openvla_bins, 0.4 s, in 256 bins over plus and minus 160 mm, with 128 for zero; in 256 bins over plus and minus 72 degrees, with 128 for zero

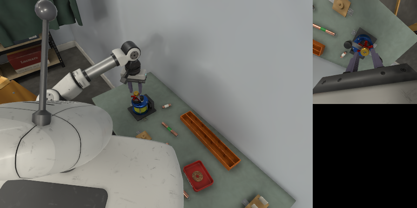R -102 -68 950, 1 67 74, -99 -11 11, 35. Camera 826, -1 -67 -74

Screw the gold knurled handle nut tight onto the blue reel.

127 107 92 148 121 115 81
